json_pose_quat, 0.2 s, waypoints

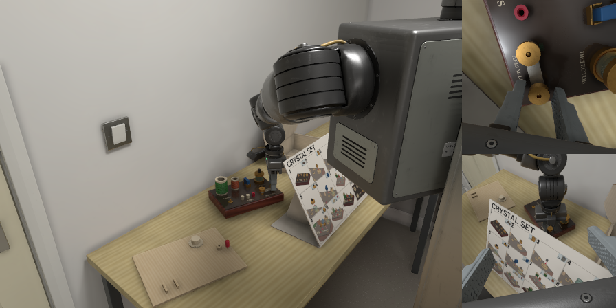R 494 -161 401, 25 80 -54, 97 -21 14, 110. L 610 83 65, 0 0 -100, 96 -29 0, 32. Base. Camera -420 532 709, 87 -25 -42, -29 -96 -3
{"right": {"position": [0.494, -0.161, 0.401], "rotation": [0.252, -0.661, -0.577, -0.408], "gripper": 0.110}, "left": {"position": [0.610, 0.083, 0.065], "rotation": [0.000, -0.802, -0.598, -0.001], "gripper": 0.032}, "base": [0.000, 0.000, 0.000]}

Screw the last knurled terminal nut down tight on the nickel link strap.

{"left": {"position": [0.610, 0.083, 0.064], "rotation": [0.001, -0.630, -0.777, -0.001]}}
